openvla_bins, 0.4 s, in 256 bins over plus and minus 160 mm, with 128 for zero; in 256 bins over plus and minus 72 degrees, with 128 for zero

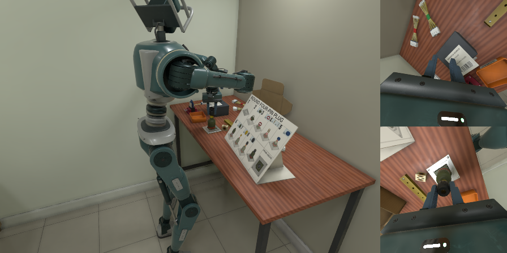R 130 -85 1377, 4 88 47, -100 5 -2, 30. L 203 -257 1573, 36 71 60, -65 66 -39, 30. Base. Camera 674, -3 -89 -46

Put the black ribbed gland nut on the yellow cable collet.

129 134 133 128 128 129 48 128 128 128 128 128 128 70 128 128 128
